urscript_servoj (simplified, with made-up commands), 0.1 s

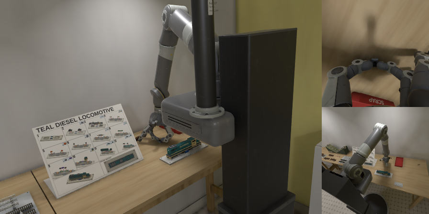R joints 17 61 9 102 -19 17 -38, 592 -72 10, 8 6 -99, 82 57 10, 9, tips 0 -19 158, 30 109 169, 0 14 160, -30 110 168. Torso joints 962. Base. Camera -531 580 596, 82 -50 -29, -54 -84 -9
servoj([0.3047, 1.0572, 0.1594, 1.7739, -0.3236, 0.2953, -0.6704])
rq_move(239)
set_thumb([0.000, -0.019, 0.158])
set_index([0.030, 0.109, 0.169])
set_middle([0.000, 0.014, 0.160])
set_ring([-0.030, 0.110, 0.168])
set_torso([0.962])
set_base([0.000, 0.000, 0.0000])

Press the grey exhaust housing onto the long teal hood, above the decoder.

servoj([0.3214, 0.9934, 0.1656, 1.8442, -0.3056, 0.2819, -0.6502])
rq_move(255)
set_thumb([0.000, -0.013, 0.155])
set_index([0.030, 0.102, 0.173])
set_middle([0.000, 0.004, 0.155])
set_ring([-0.030, 0.102, 0.173])
set_base([0.000, 0.000, 0.0003])
